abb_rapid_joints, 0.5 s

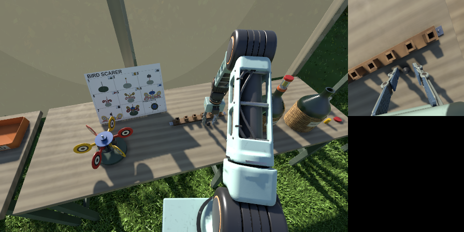R joints 8 57 -1 91 3 32 -13, 562 -80 27, 1 1 -100, 4 -100 -1, 46. Torso joints 441. Base. Camera -4 135 772, 63 0 -77, -1 -100 0
MoveAbsJ [7.9,56.9,-1.1,90.7,2.5,32.2,-12.9], vmax, fine, tool0;
g_MoveTo 46.1;
Set_torso [441.2];
Set_base [0.0,0.0,0.0];

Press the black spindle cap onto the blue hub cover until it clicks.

MoveAbsJ [7.9,57.1,-1.1,90.7,2.5,31.9,-12.9], vmax, fine, tool0;
g_MoveTo 6.0;
